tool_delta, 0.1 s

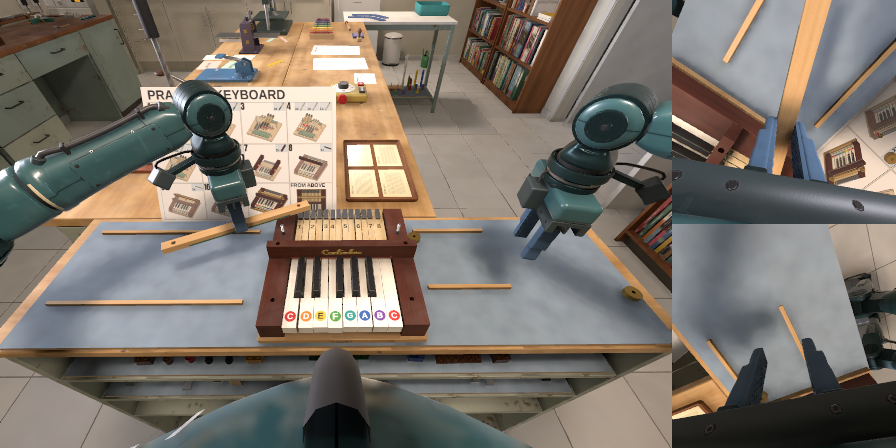R 312 349 313, 0 100 0, -20 0 -98, 39. L -179 369 379, 0 100 -1, -42 1 91, 17. Base. Head 0 45. Camera 488, 0 70 71, 100 0 0

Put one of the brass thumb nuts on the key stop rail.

R560493500500500507500 L444481500499499523484 B500500500 E500500
